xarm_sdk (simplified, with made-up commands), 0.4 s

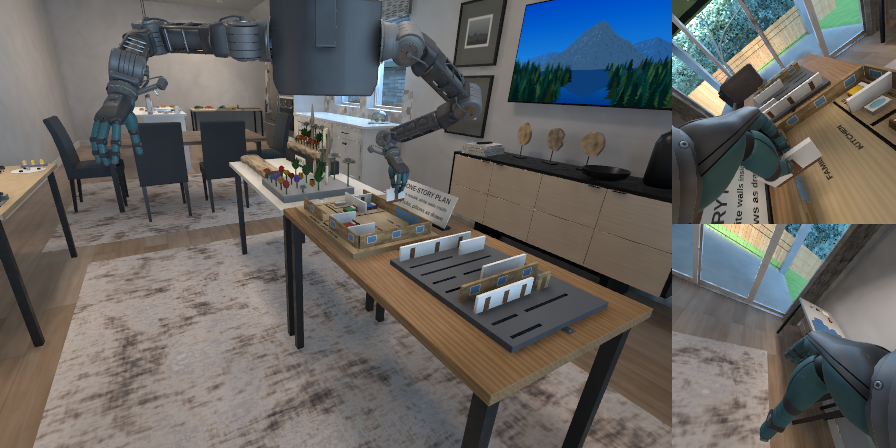R 391 -471 1207, 0 0 -100, 100 -1 0, 96, tips 15 -12 123, 21 106 124, 4 106 125, -13 107 122. L -151 294 974, 6 3 -100, -89 -44 -7, 3, tips 15 -36 124, 23 -55 126, 6 -53 125, -11 -43 56. Base. Camera 1227 17 1366, -93 2 -37, 1 100 2
right.set_servo_cartesian([391.1, -471.2, 1206.9, 179.9, -0.1, 89.6])
right.set_gripper_position(850)
right.move_thumb(15.0, -12.0, 123.1)
right.move_index(21.1, 105.7, 124.2)
right.move_middle(4.0, 106.3, 125.3)
right.move_ring(-12.5, 106.7, 121.6)
left.set_servo_cartesian([-151.2, 294.3, 973.7, -176.2, -0.2, -63.7])
left.set_gripper_position(28)
left.move_thumb(14.7, -35.7, 124.4)
left.move_index(23.1, -54.5, 125.5)
left.move_middle(5.8, -53.2, 125.2)
left.move_ring(-10.7, -42.9, 55.9)
base.move(0.0, 0.0, 0.0)

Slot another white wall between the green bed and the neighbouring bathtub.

right.set_servo_cartesian([390.8, -471.5, 1206.8, 180.0, -0.1, 89.6])
left.set_servo_cartesian([-208.2, 209.7, 973.4, -176.3, -0.2, -63.7])
left.set_gripper_position(0)
left.move_thumb(15.0, -49.9, 119.4)
left.move_index(21.9, -48.8, 122.8)
left.move_middle(5.3, -44.6, 120.6)
left.move_ring(-10.8, -42.9, 55.8)
base.move(-0.1, 0.1, 0.0)
